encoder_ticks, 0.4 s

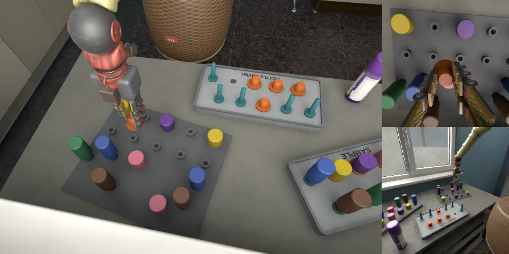R joints -10 26 29 78 -1 46 3, 666 110 161, 1 -1 -100, -12 99 -1, 27. Torso joints 337. Base. Camera 932 406 711, -46 -22 -86, -37 93 -4
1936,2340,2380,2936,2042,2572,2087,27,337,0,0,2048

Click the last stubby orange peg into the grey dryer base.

1860,2232,2431,3065,2045,2508,2179,21,337,0,0,2048
